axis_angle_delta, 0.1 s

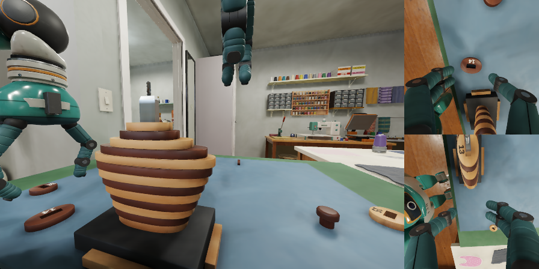R 350 -37 1101, 2 -1 -100, 96 -27 2, 52, tips 0 -35 145, 12 34 146, -12 34 146. L 410 252 945, -2 -1 -100, 91 -41 -1, 62, tips 0 40 145, 12 -39 146, -12 -39 146. Base. Head 0 5. Camera 195 0 1034, 100 0 -9, 0 -100 0

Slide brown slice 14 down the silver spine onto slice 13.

right position: -1.4 -4.6 2.1; rotation: -0.78 0.62 0.06 0.5; gripper: 5.2; thumb: 0.0 0.0 0.0; index: 0.0 0.0 0.0; middle: 0.0 0.0 0.0
left position: -0.1 0.1 -2.2; rotation: 0.12 -0.12 -0.98 4.1; gripper: 6.3; thumb: 0.0 0.1 0.0; index: 0.0 0.0 0.0; middle: 0.0 0.0 0.0
head: 0.0 0.2
